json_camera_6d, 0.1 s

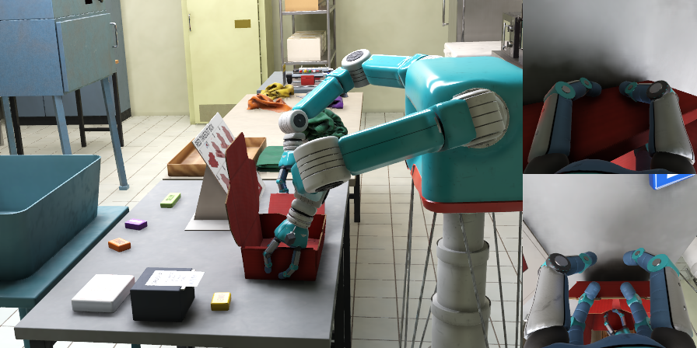R 94 60 2063, 0 100 -6, 58 -5 -81, 45, tips 0 -29 124, 30 0 124, 0 29 123, -27 0 123. L 36 230 1690, -39 90 18, -75 -19 -64, 33, tips 0 24 122, 23 0 121, 0 -23 121, -24 0 121. Base. Camera 714, -4 -96 -28
{"right": {"position": [0.094, 0.060, 2.063], "rotation": [0.815, 0.040, 0.578, 0.579, -0.051, -0.814], "gripper": 0.045, "thumb": [0.000, -0.029, 0.124], "index": [0.030, 0.000, 0.124], "middle": [0.000, 0.029, 0.123], "ring": [-0.027, 0.000, 0.123]}, "left": {"position": [0.036, 0.230, 1.690], "rotation": [0.540, 0.383, -0.750, -0.747, -0.193, -0.636], "gripper": 0.033, "thumb": [0.000, 0.024, 0.122], "index": [0.023, 0.000, 0.121], "middle": [0.000, -0.023, 0.121], "ring": [-0.024, 0.000, 0.121]}, "base": [0.000, 0.000, 0.000]}

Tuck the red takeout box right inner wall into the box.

{"right": {"position": [0.091, 0.060, 2.042], "rotation": [0.814, 0.037, 0.580, 0.581, -0.054, -0.812], "gripper": 0.045, "thumb": [0.000, -0.029, 0.124], "index": [0.030, 0.000, 0.124], "middle": [0.000, 0.029, 0.123], "ring": [-0.029, 0.000, 0.123]}, "left": {"position": [0.036, 0.242, 1.690], "rotation": [0.532, 0.405, -0.743, -0.739, -0.206, -0.641], "gripper": 0.033, "thumb": [0.000, 0.024, 0.122], "index": [0.022, 0.000, 0.121], "middle": [0.000, -0.023, 0.121], "ring": [-0.023, 0.000, 0.121]}, "base": [0.000, 0.000, 0.000]}
